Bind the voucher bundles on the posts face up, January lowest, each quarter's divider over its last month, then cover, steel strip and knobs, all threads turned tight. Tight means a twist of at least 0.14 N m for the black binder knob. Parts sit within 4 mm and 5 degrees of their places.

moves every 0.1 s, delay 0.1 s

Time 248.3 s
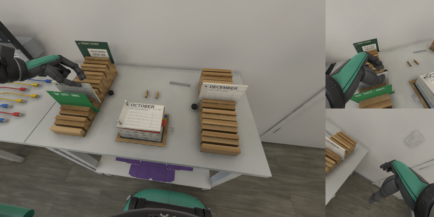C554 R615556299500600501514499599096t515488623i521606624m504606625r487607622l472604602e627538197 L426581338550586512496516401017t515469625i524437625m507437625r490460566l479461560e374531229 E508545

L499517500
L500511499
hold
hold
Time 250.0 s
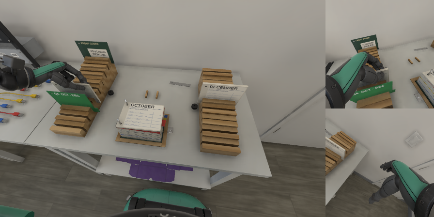C554 R615556299500600501514499599096t515488623i521606624m504606625r487607622l472604602e627538197 L426586338550586512496516401003t515462624i523444625m506444626r490460562l479460556e374532230 E508545

Lr500500497l500500498
hold
Lr500499497l500499498
L500498500
L499487500
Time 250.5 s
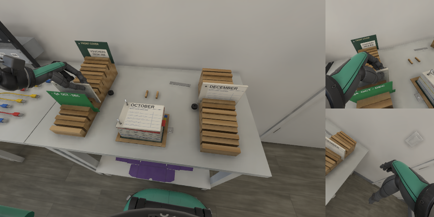C554 R615556299500600501514499599096t515488623i521606624m504606625r487607622l472604602e627538197 L426586338550586512496517401003t515462624i523444625m506445626r490459558l479460553e374532230 E508545

L499473500r499499499l500499499
L500462500498500501500
L501456500494500502500
L502452501489500502500m500508496r500498499
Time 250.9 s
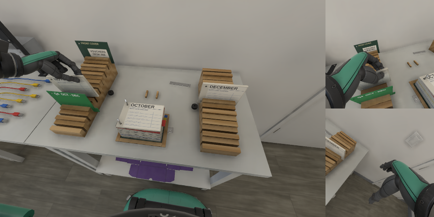C554 R615556299500600501514499599096t515488623i521606624m504606625r487607622l472604602e627538197 L426575338549586510495514401003t515462624i523445625m506444626r490458556l478459551e374531229 E508545

L505454501486500502500
L512466500484500503500
L519481498482500503500
L525494497481500503500
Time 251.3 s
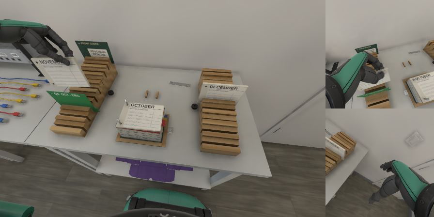C554 R615556299500600501514499599096t515488623i521606624m504606625r487607622l472604602e627538197 L430558337547588492495494400003t515462624i523445625m507445626r490457556l478459551e374531237 E508545

L528502496481500503500
L529507496481500504500
L529508495482501504500
L530509495482501503500e514503538
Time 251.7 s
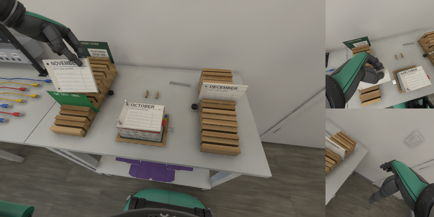C554 R615556299500600501514499599096t515488623i521606624m504606625r487607622l472604602e627538197 L441560334543584468496466406003t515462624i523445625m507445626r490457556l478459551e377534254 E508545

L530509495482500503500e516501536
L529509495481500503500
L529510495481500503500
L529511496481500503500
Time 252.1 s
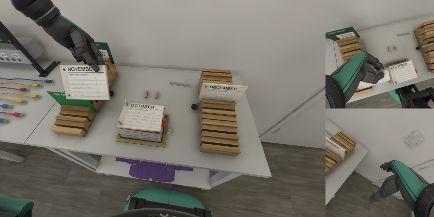C554 R615556299500600501514499599096t515488623i521606624m504606625r487607622l472604602e627538197 L453563332540574446498442418003t515462624i523445625m507444626r490457556l478459551e383535269 E508545

L529511496482501503500
L529512495482501503500
L529512494482500503500
L528513495482500503500
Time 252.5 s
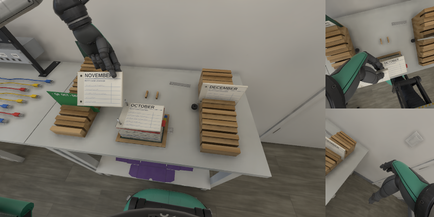C554 R615556299500600501514499599096t515488623i521606624m504606625r487607622l472604602e627538197 L466568329537559428500423437003t514462624i523445625m507444626r490457556l478459551e393538282 E508545

L527514495482500503500e526504523
L527515495482500503500
L527515495482500503500
L527516494481500503500
